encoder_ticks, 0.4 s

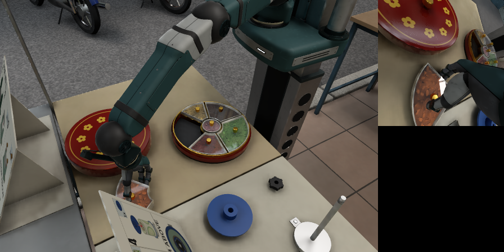R joints -25 84 36 76 159, 644 264 33, 21 33 -92, -69 -62 -38, 68, tips 15 4 124, 24 87 126, 7 86 126. Torso joints 729. Base. Camera 700 705 701, -31 -64 -70, -90 44 1
1769,3002,2453,2916,3863,68,15,4,124,24,87,126,7,86,126,729,0,0,2048

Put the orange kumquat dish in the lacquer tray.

1769,2997,2457,2916,3862,72,15,3,124,24,90,126,7,91,125,729,0,0,2048
